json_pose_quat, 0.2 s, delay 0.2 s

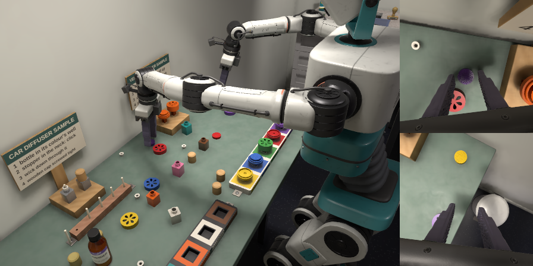R 596 -160 888, 21 8 -97, 39 -92 1, 48. L 659 230 825, 8 3 -100, 39 -92 0, 48. Base. Camera -109 881 1538, 51 -64 -58, -80 -60 -5
{"right": {"position": [0.596, -0.160, 0.888], "rotation": [0.020, -0.974, -0.196, -0.114], "gripper": 0.048}, "left": {"position": [0.659, 0.230, 0.825], "rotation": [0.009, -0.979, -0.201, -0.042], "gripper": 0.048}, "base": [0.000, 0.000, 0.000]}

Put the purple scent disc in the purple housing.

{"left": {"position": [0.659, 0.231, 0.818], "rotation": [0.009, -0.979, -0.199, -0.042], "gripper": 0.029}}
